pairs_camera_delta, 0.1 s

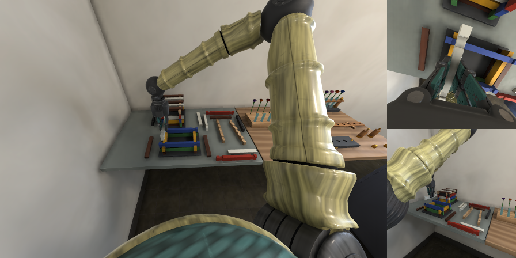R -167 -17 729, 0 75 66, 100 -3 4, 15. Base. Head -26 41. Camera 621, 0 -75 -66

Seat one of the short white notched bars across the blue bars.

position x=-5 y=+24 z=+12 rotation rx=-0.2 ry=-0.2 rz=+0.2 grip=-7 | base forward=+0 left=+0 turn_left=+0.0
